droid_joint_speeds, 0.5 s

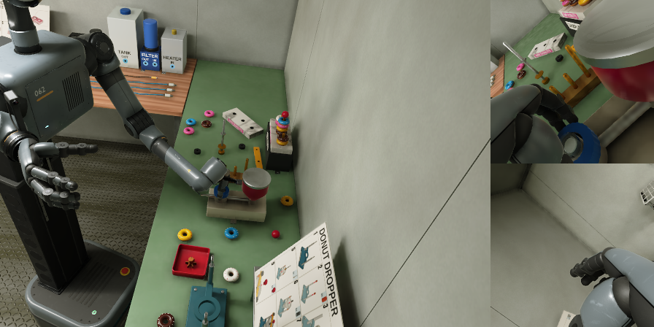R joints -15 69 49 144 -143 66 -42, 489 -322 663, 93 37 -4, 37 -93 1, 96, tips 17 -13 122, 29 106 123, 6 107 125, -18 107 121. L joints 26 5 -19 64 -17 -105 122, 562 263 107, 2 -1 -100, 22 -98 1, 60, tips 17 -9 124, 27 -85 125, 6 -85 125, -13 -40 67. Torso joints 833. Base. Camera 912 -717 1171, -20 73 -66, 92 36 12

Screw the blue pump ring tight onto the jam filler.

[0.00, 0.00, 0.00, 0.00, 0.00, 0.00, 0.00, 0.00, 0.000, 0.000, 0.000, 0.000, 0.000, 0.000, 0.000, 0.000, 0.000, 0.000, 0.000, 0.000, 0.06, -0.04, 0.06, -0.10, 0.01, -0.05, 0.14, 0.61, 0.003, -0.051, -0.009, -0.003, 0.026, -0.003, 0.000, 0.026, -0.006, 0.000, 0.000, -0.005, 0.001, 0.000, 0.000, 0.000]
